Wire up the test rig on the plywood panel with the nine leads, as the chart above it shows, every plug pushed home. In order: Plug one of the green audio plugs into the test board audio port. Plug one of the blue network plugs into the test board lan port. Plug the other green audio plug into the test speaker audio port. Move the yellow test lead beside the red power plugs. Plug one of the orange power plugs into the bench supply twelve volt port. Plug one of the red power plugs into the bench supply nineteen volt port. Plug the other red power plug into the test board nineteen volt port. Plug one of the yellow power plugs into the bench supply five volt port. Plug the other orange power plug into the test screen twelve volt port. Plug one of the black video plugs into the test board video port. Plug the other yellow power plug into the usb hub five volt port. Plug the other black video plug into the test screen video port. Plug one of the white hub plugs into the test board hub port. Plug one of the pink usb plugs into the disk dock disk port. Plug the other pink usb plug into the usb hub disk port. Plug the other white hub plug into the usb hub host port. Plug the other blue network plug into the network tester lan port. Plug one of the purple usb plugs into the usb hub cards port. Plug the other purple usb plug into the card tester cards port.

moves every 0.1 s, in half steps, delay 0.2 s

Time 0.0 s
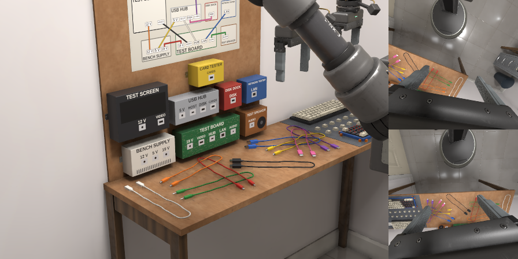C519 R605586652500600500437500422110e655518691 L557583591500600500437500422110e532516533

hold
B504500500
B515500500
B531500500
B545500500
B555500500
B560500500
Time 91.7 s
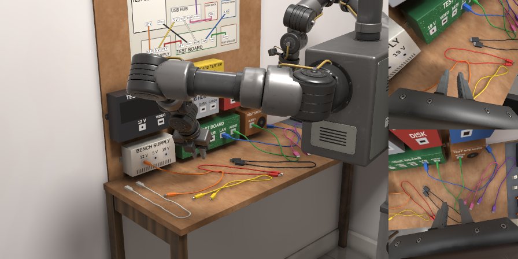C519 R567637713482597518569500572026e619543738 L502668665527582551588500453020e469577579

L588506507500570500500
L588506507500568500500
L587506505500568500500
L587506505498570500500
L585506505498570500500
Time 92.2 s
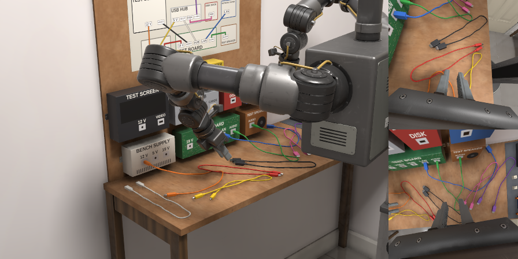C519 R567637713482597518569500572026e619543738 L523670667551582528547501412020e476576596

L586506507500570500500e565500596
L585506505500566500500e568504589
L579508504500562500500e575500587
L566512503500552500500
L544522502500536500500
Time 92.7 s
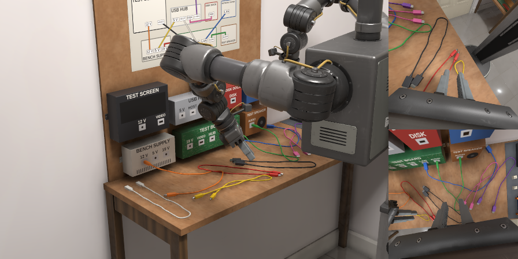C519 R567637713482597518569500572026e619543738 L546672668557582492486500401020e492575619

L523526501500518500500
L506518501
L500506500500502500500
hold
hold
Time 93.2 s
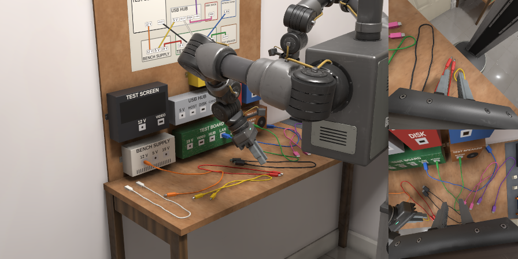C519 R567637713482597518569500572026e619543738 L550676669556582485474500403020e500577626

L506502499492498500500
L513504495480498501500
L522508491465498500500
L528508489454498498500
L533512490448496498500
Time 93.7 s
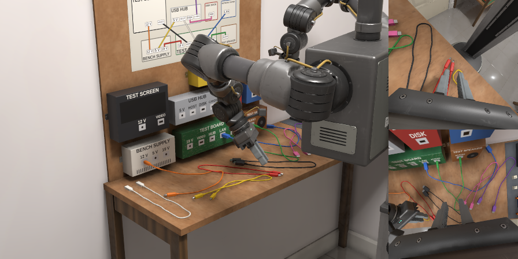C519 R567637713482597518569500572026e619543738 L553677667556578473475485404020e505579631

L531516491451494499500
L523526493465496500500
L512532497485498499500
L502526502507500496500
L499518504523500495500
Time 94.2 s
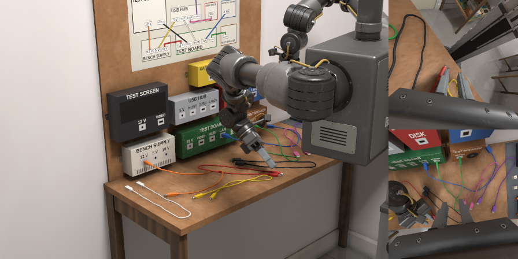C519 R567637714482597518569500572026e619543738 L558681666558567453477458412020e520591640

L498516502537500491500
L498518502545500490500
L498520502549500489500
L501520504547498491492
L501516506532498495500
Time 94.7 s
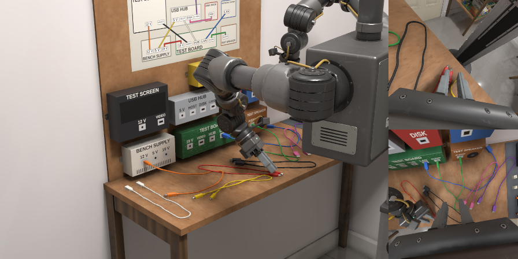C519 R567637713482597518569500572026e619543738 L558683666564572473474486404018e506589631

hold
L500512498
hold
L500520498
L500526498
L498528498
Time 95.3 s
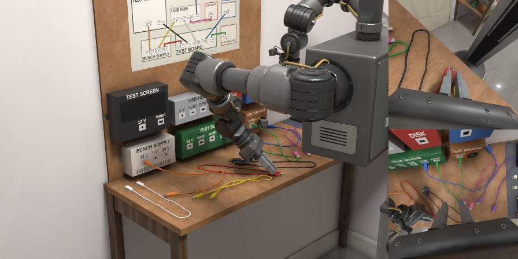C519 R567637713482597518569500572026e619543738 L558684667567572483475501403010e500590627

L498530498
L497530497497498505497
L497530497497498505509
hold
L497530497495498507490
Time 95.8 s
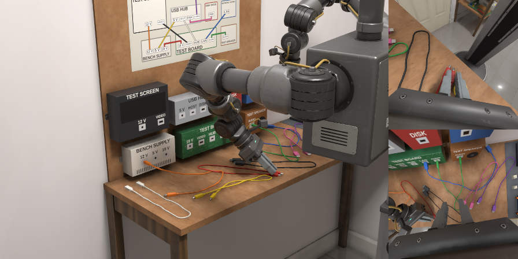C519 R567637713481597518569500572026e619543738 L558684667568572484475503403010e499591626

hold
hold
hold
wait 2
L499522496495500507510
L499514496
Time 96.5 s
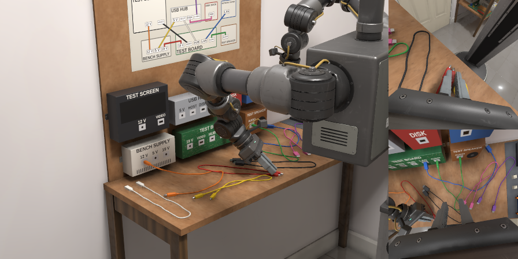C519 R567637713481597518569500572026e619543738 L558684667568571484475503403009e499591626

L499512496
L500512502497498507491
hold
hold
L500512498499500504497
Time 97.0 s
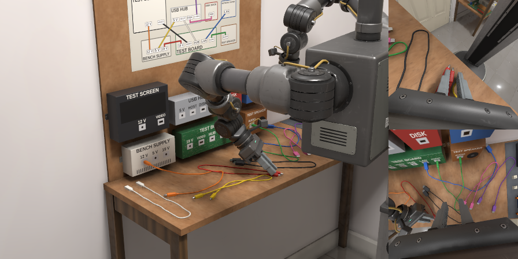C519 R567637713482597518569500572026e619543738 L558684667567572483475501403011e500590627

hold
L499512496498500502495
hold
L499520496
L499526496
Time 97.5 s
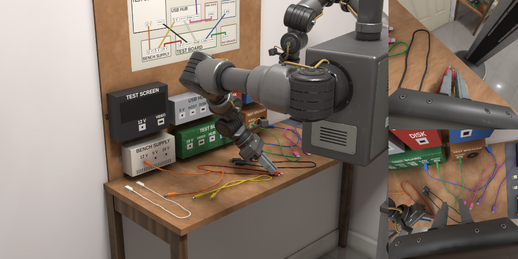C519 R567637713482597518569500572026e619543738 L558684667567573484475501403009e500590627

L498500500500500500500
hold
hold
hold
hold
